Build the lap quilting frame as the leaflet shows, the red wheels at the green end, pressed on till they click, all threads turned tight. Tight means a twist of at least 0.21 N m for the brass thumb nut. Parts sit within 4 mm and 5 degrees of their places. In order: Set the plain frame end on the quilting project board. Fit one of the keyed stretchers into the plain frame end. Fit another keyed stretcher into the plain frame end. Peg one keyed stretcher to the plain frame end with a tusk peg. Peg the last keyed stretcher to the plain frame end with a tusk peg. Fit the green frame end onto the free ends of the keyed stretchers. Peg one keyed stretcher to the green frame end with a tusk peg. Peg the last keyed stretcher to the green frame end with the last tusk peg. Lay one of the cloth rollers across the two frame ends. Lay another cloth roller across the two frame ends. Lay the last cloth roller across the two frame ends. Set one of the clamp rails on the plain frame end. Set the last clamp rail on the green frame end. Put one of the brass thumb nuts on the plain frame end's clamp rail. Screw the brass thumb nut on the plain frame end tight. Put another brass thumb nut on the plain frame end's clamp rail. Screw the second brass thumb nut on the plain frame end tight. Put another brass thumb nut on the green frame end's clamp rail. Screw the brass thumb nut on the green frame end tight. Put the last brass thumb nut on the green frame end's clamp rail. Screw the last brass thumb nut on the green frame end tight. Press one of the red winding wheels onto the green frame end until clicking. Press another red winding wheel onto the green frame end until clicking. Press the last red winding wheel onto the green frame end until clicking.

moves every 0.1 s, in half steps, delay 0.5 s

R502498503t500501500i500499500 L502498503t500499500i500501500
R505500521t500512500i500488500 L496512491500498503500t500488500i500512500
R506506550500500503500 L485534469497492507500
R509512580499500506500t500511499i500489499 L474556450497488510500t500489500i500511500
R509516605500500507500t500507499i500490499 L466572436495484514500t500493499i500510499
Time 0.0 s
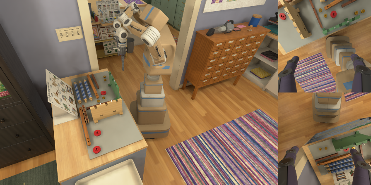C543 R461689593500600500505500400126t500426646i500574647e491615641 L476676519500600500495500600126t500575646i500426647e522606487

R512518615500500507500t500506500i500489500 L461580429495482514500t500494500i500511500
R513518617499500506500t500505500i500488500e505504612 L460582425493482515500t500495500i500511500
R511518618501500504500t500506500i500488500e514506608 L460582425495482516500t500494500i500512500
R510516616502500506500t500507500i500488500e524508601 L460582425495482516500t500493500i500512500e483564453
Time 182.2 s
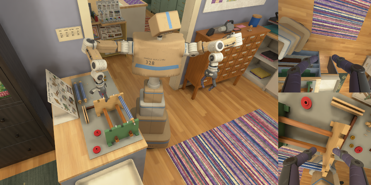C543 R440722469506600507439498580039t500472646i500528646e420638512 L632698477500599483559487420035t500526646i500475647e673626524

hold
R501498502500500500500
B499500500
B494497500
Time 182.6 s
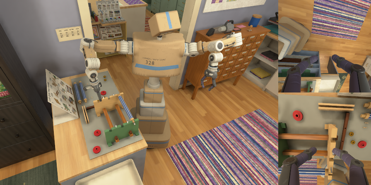C543 R433722471508600503460500591039t500472646i500528646e414641519 L632698477500599483559486420035t500526646i500475647e673626524

B483492500
B470487500
B459483500
B451479500
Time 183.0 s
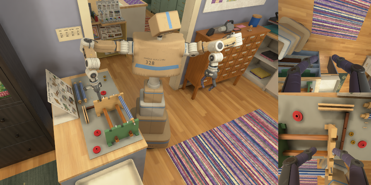C543 R433722471508600503460500592039t500472646i500528646e414641519 L632698477500599483559487420035t500526646i500475647e673626524

B445476500
B442475500
B442475500
B444476500
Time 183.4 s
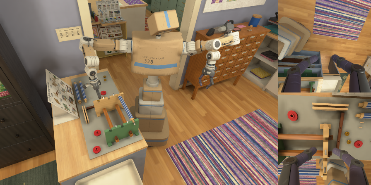C543 R429722479508600503460500591039t500472646i500528646e411641526 L629699486500599483559487420035t500526646i500475647e670626531

R501496504 B451479500
B458482500
B469486500
B482492500
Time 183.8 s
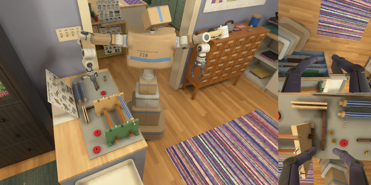C543 R418722506508600503460500591039t500472646i500528646e399641555 L617698513500599483559487420035t500526646i500475647e658626559

hold
hold
hold
hold
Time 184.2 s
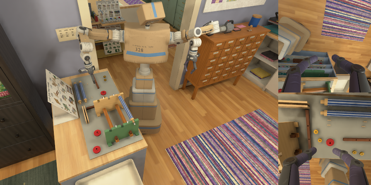C543 R411722523508600503460501591039t500472646i500528646e393641569 L610698530500599483559486420035t500526646i500475647e652626574

hold
hold
hold
hold
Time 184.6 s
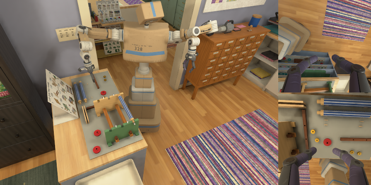C543 R410722525508600503460500591039t500472646i500528646e392641574 L610699532500599483559487420035t500526646i500475647e650626579

R483512507500516497500t500501500i500498500
R462526513499534496500t500508498i500489497
R444538518500550493500t500503499i500495499
R435546520500558493500t500510497i500486496
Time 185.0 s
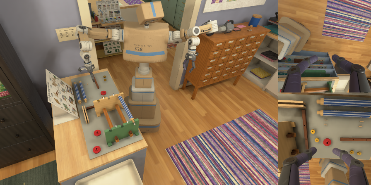C543 R410722526508600503460500591039t500472646i500528646e391641574 L609698533500599483559486420035t500526646i500475647e650626579

R430550519500562493500t500497502i500504502
R431550520500564493500
R431550520501564492500
R431550520501562492500i500504501
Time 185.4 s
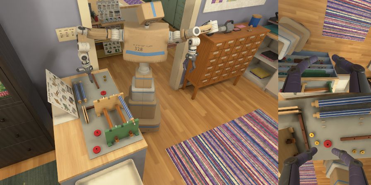C543 R405726527510599502475501597031t500476645i500523645e389644576 L609698532500599483559487420035t500526646i500475647e650626579

R431550520503562490500
R431550520505562489500
R432548519505562489500
R431548520505562486500e506540481
